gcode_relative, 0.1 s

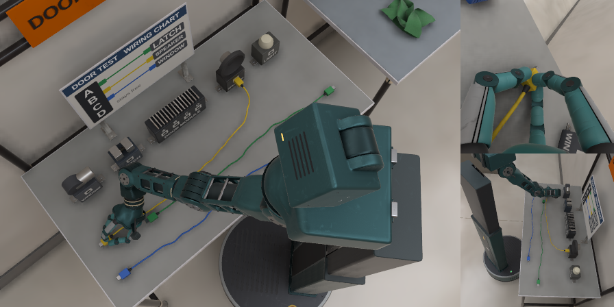R 592 56 25, 60 63 -50, 80 -42 43, 8, tips 0 -18 151, 0 0 148, -16 9 151. Base. Camera 168 225 1445, 5 -33 -94, -99 -11 -1

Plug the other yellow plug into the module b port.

G91 G1 X-2.0 Y-4.1 Z9.2 A0.1 B-0.1 C-1.2 S17.0
M100 (index) 1.0 0.0 0.1
